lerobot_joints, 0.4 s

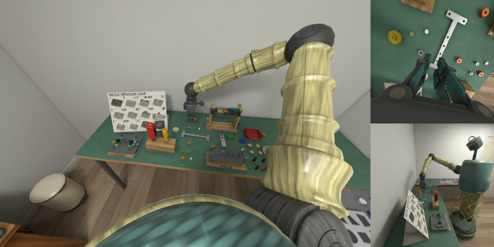R joints 129 46 30 108 -71 -56 -17, 706 -340 138, 0 0 -100, -86 52 0, 18. Torso joints 674. Base. Head -24 44. Camera 126 -35 726, 66 -30 -69, -41 -91 0
{"j1.pos": 128.5, "j2.pos": 46.1, "j3.pos": 30.2, "j4.pos": 107.8, "j5.pos": -70.6, "j6.pos": -55.9, "j7.pos": -17.2, "grip.pos": 16, "t1.pos": 673.7, "forward.pos": 0.0, "left.pos": 0.0, "turn_left.pos": 0.0, "pan.pos": -24.4, "tilt.pos": 43.9}

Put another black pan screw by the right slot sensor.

{"j1.pos": 136.8, "j2.pos": 55.0, "j3.pos": 21.6, "j4.pos": 111.0, "j5.pos": -72.9, "j6.pos": -58.2, "j7.pos": -6.6, "grip.pos": 16, "t1.pos": 673.0, "forward.pos": 0.0, "left.pos": 0.0, "turn_left.pos": 0.0, "pan.pos": -24.4, "tilt.pos": 43.9}
